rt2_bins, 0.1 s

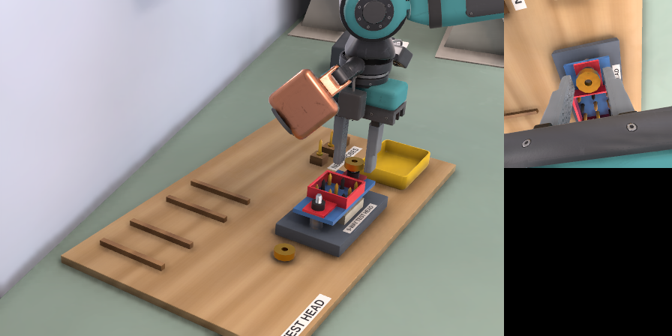R 579 264 89, -1 0 -100, -100 -3 1, 36. Camera 200 1178 575, 46 -76 -46, -84 -53 5

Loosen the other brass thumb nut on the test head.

0 128 128 128 128 129 87 172
